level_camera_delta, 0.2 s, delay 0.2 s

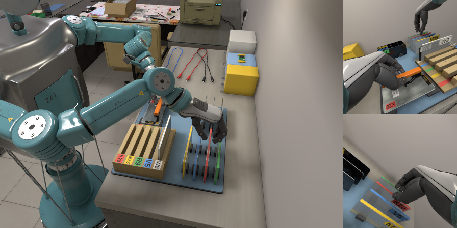R 106 474 457, 18 98 -3, 96 -18 -21, 13, tips 15 33 124, 21 61 126, 4 61 125. L -45 529 685, -7 86 -51, -98 5 21, 10, tips 17 -36 122, 23 -62 124, 5 -61 123. Base. Camera 586, 0 65 76, 100 0 0

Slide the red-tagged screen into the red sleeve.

R500500500500500500501t500500500i500501500m500500500 L510492497500500500490t501483493i499509497m500509496 B500500500
